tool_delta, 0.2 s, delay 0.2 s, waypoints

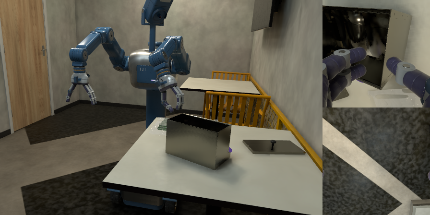R -408 330 1313, 0 100 0, 98 0 -22, 126, tips 0 -75 146, 12 74 147, -12 74 147. L 71 296 1109, 34 87 -35, -72 48 50, 24, tips 0 21 146, 12 -20 147, -12 -20 147. Camera 495, 1 26 97, 100 -3 0

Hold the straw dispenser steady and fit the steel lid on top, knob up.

R499500500500500500500 L500507516500500500501t500500500i500500500m500500500
